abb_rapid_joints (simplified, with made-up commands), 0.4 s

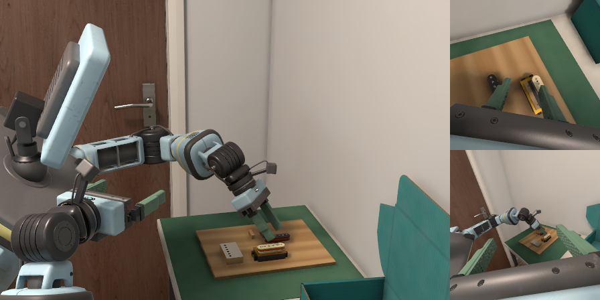R joints 88 42 1 140 -83 68 14, 386 -140 1132, 38 92 -7, 93 -38 3, 110. L joints 120 52 -77 103 -111 66 34, 651 235 868, 58 -22 -79, -33 -94 2, 52. Torso joints 265. Camera 599 -1050 1552, -5 94 -35, 100 6 1
T_ROB_R: MoveAbsJ [87.8,41.6,0.9,140.0,-83.3,67.7,13.9], v10, fine, tool0;
T_ROB_R: g_MoveTo 110.0;
T_ROB_L: MoveAbsJ [120.3,51.9,-77.4,103.0,-111.0,66.1,34.3], v10, fine, tool0;
T_ROB_L: g_MoveTo 51.7;
Set_torso [264.8];

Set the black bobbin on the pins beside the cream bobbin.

T_ROB_L: MoveAbsJ [118.6,54.1,-74.5,95.4,-94.9,62.4,3.9], v80, fine, tool0;
T_ROB_L: g_MoveTo 61.7;
